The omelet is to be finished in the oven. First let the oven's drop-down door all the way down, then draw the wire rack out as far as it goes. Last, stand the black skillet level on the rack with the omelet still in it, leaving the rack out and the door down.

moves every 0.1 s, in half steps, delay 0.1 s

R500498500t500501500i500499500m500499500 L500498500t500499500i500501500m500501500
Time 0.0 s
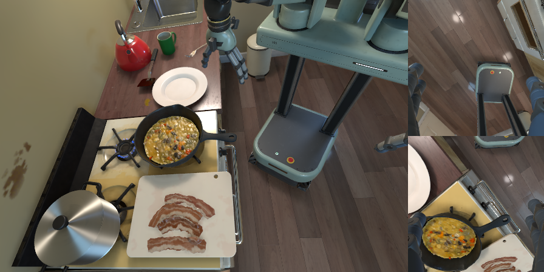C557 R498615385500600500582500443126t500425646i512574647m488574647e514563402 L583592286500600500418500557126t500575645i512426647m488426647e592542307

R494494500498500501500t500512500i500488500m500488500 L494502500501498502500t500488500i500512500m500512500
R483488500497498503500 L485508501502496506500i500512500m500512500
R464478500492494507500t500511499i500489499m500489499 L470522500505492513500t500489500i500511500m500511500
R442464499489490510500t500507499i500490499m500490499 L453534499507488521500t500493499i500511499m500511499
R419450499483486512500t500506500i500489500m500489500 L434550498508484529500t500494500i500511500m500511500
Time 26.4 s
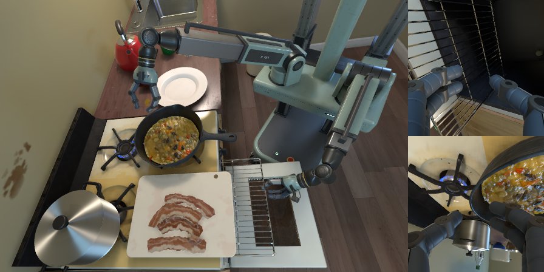C557 R420644381472576441596517477034t500474646i512525647m488525647e458609425 L535734323420560495442426533034t500526645i512475646m488475646e599695346

L441370502462514475500
L445368500464514477500
L453366499467514478500
L461360499469512479500
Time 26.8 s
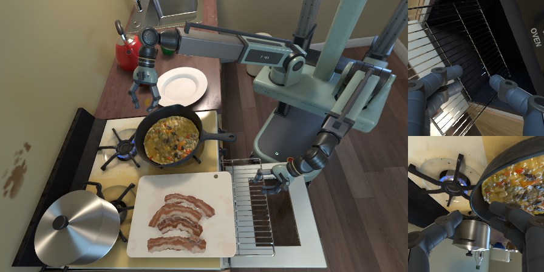C557 R420644381472576441596517477034t500474646i512525647m488525647e458609425 L526713323429569487436444552034t500526645i512475646m488475646e587674350

L471358497471512483500
L480354497473510484500
L483352495476510485500
L485350495478510485500
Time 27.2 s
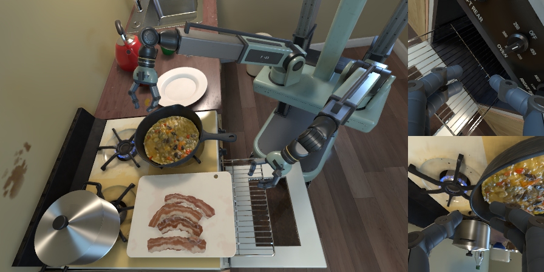C557 R420644381472576441596517477034t500474646i512525647m488525647e458609425 L521691322435573480435460564034t500526645i512475646m488475646e579654352

L485352495478510485500
L486352496478510485500
L484354497476510485500
L479358501476510485500
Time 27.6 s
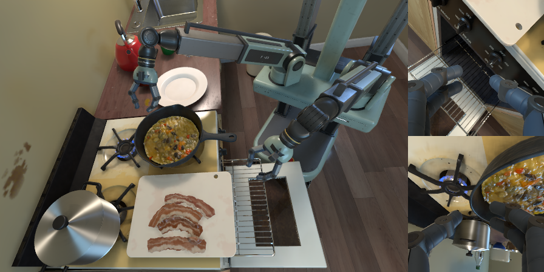C557 R420644381472576441596517477034t500474646i512525647m488525647e458609425 L519667321441576474435474572034t500526645i512475646m488475646e573633353

L465376510476508485500
L448396520478508485500
L422426538478508485500
L401448551478510485500
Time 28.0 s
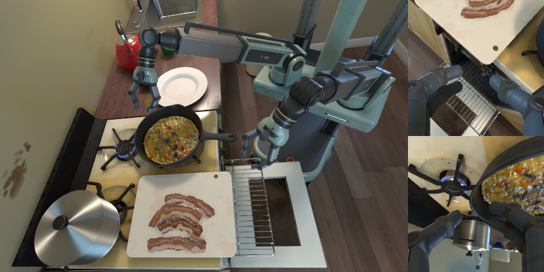C557 R420644381472576441596517477034t500474646i512525647m488525647e458609425 L513648323446577467437490577034t500526645i512475646m488475646e565615356

L386468563475510483500
L378480570476510485500
L375490572478510485500
L373498568481508488500
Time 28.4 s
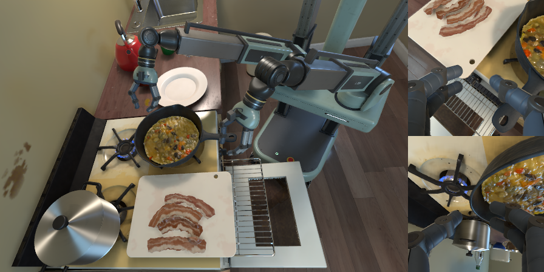C557 R420644381472576442596517477034t500474646i512525647m488525647e458609425 L495642332451577459441506581034t500526645i512475646m488475646e547608366

L383506558484506491500
L396512549487504494500
L421516534492504496500
L446516521
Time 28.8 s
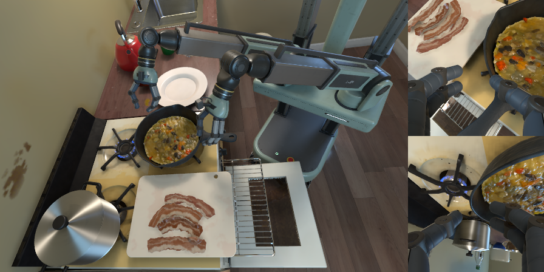C557 R420644381472576442596517477034t500474646i512525647m488525647e458609425 L477644342454576454445516582034t500526645i512475646m488475646e528608376

L470510511
hold
hold
hold
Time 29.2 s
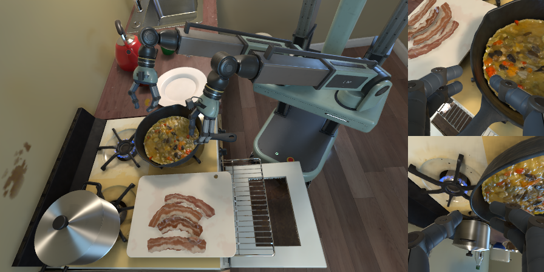C557 R420644381472576441596517477034t500474646i512525647m488525647e458609425 L471645344454576454446517582034t500526645i512475646m488475646e521610379

hold
R496518495 L497512499
R492538488 L494530496
R490558482 L489550493
R491568482t500506500i500495500m500495500 L488562489t500496500i500505500m500505500
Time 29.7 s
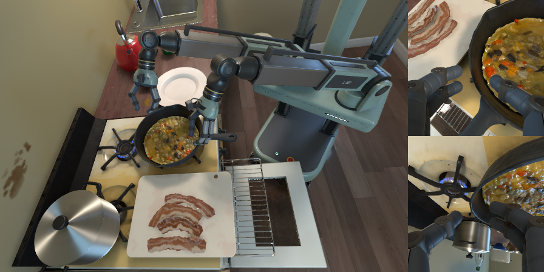C557 R419647380472576441596517477034t500474646i512525647m488525647e457611424 L470648344454576454446517582034t500526645i512475646m488475646e520612379

R494566483 L490566489
R495562487t500506500i500495500m500495500 L492560488t500496500m500505500
R496548489t500506500i500495500m500495500 L495550491t500496500i500505500m500505500
R497536492t500506500i500495500m500495500 L495534493t500496500i500505500m500505500
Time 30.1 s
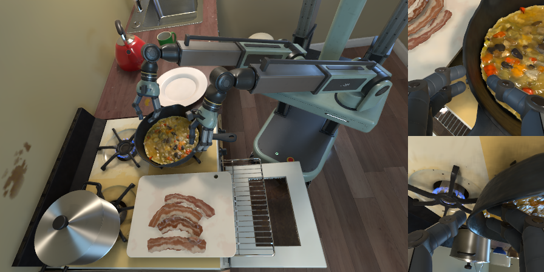C557 R417659378472576441596517477022t500480646i512520647m488520647e456622422 L468659342454576454446517582025t500522645i512479647m488480647e519622377

R498522494t500506500i500495500m500495500 L497524497t500496500i500501500m500505500
R499512498t500506500i500495500m500495500 L499514496t500496500i500499500m500505500
Rt500506500i500501500m500495500 Lt500496500m500505500
Rt500506500i500501500m500495500 Lt500496500m500505500
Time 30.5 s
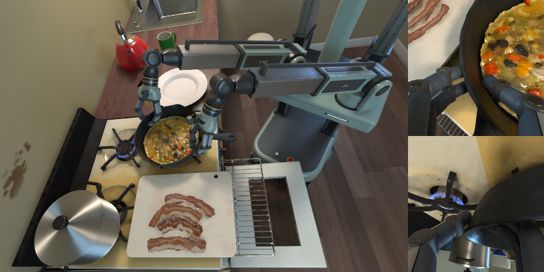C557 R417662377472576441596517477012t500487646i512517647m488515647e456624421 L468662341454576454446517582017t500517645i512480647m488486647e518625377

Rt500500499m500495500 Lt500496500m500505500
Rt500499499m500495500 Lt500496500m500505500
Rm500495500 Lt500496501m500505500
Rm500495500 Lt500496501m500505500
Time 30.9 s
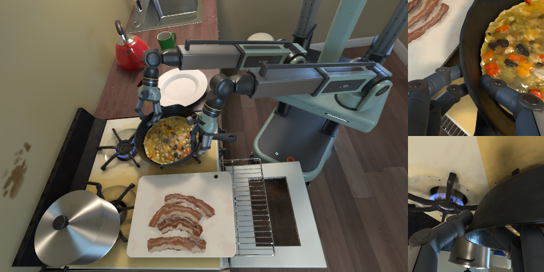C557 R417662377472576441596517477009t500488645i512519647m488509647e456625421 L468663341454576454446517582010t500513645i512479647m488491647e518625377

Rt500507497i500494498m500495498 L500498500t500498500m500504500
R501500497t500519491i500484494m500488493 L498498501t500495497i500506498m500504498
R505500496t500528483i500476489m500481488 L496498501t500485491i500514495m500510494
R509498495t500527483i500474488m500482489 L493498505t500479488i500518493m500515491
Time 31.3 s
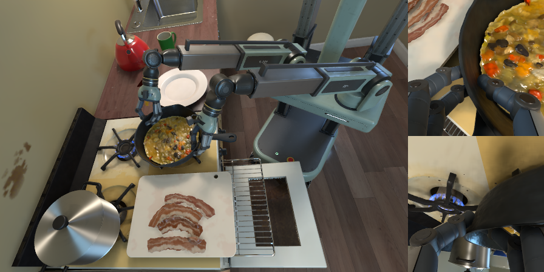C557 R417663377472576441596517477002t500491644i512518646m488503644e456625421 L468663341454576454446517582004t500510645i512481646m488496646e518625377

R514498491 L490496508t500480488i500517493m500515491
R518496490499498503500m500484491 L489494510t500479487i500519492m500517490
R519494487 L486492514t500478486i500522491m500520489
R520488485t500527483i500476490m500486492 L486488514t500478486i500524490m500522488
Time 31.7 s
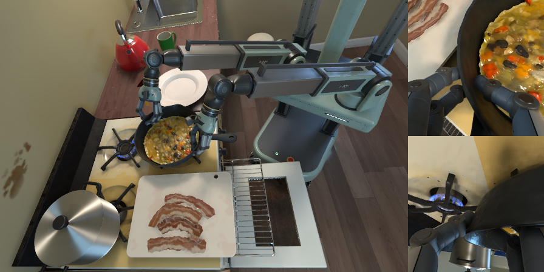C557 R418663377472576442595517476001t500490644i512516646m488500643e457625421 L467663341455576453445517582000t500505643i512482646m488495645e517625377

R518482485 L486480514m500523487
R518472485i500478490m500486491 L486470515t500478485i500524490m500522488
R518460485 L488458515
R519450487 L491448516
